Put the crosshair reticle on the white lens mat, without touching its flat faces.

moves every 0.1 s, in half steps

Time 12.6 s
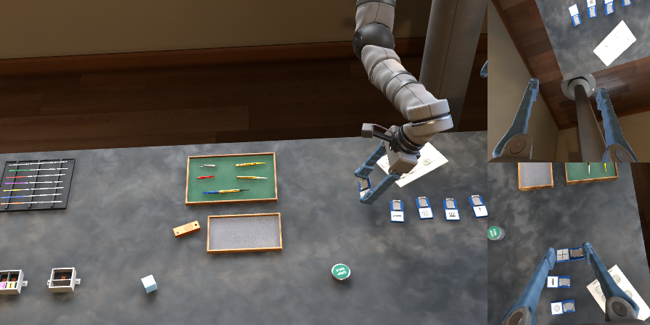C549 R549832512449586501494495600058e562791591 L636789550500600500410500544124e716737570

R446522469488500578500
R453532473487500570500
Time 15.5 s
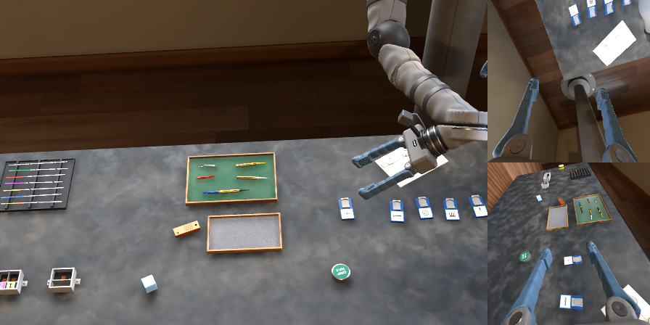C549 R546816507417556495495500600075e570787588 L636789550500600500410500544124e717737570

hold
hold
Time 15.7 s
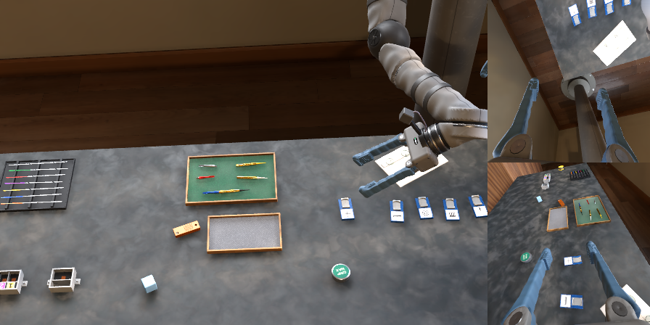C549 R546815507417556496495500600075e570787587 L636789550500600500410500544124e717737570

hold
hold
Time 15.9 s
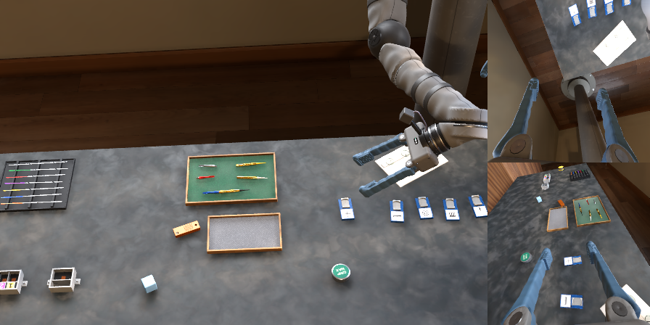C549 R546815507417556496495500600075e570786587 L636789550500600500410500544124e717737570

hold
hold
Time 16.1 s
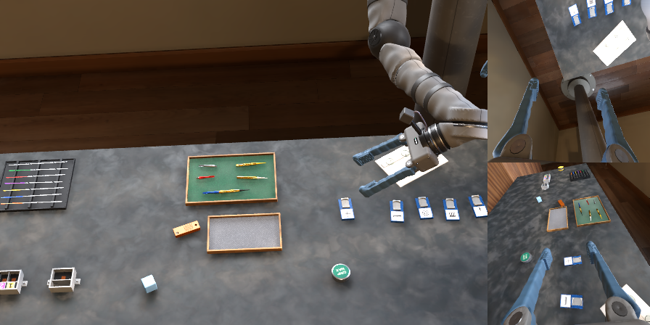C549 R546815507417556496495500600075e570786587 L636789550500600500410500544124e717737570

hold
hold
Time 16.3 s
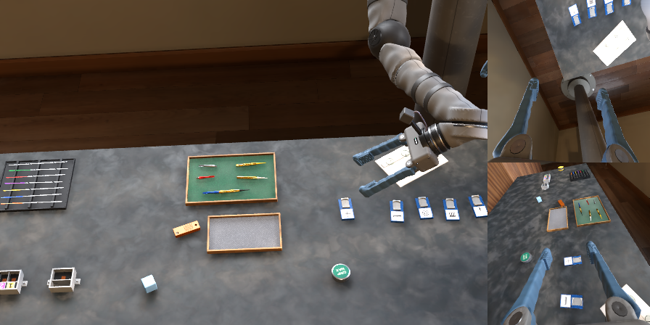C549 R546815507417556496495500600075e570786587 L636789550500600500410500544124e717737570

hold
hold
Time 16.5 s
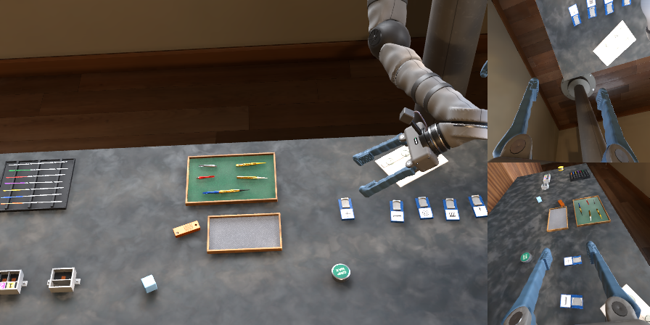C549 R546815507417556496495500600075e570786587 L636789550500600500410500544124e717737570

done
